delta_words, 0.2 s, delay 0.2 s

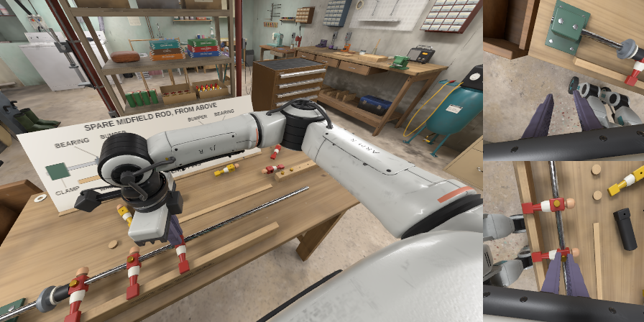R -164 411 175, -1 100 1, -17 -1 99, 11. L -450 385 -106, 10 99 -9, 61 1 80, 42. Base. Head -25 42. Camera 1350, 0 67 74, 100 0 0

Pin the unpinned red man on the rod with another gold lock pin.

R down 19 away 1 tipaway 0 close 11 L right 0 B500500500
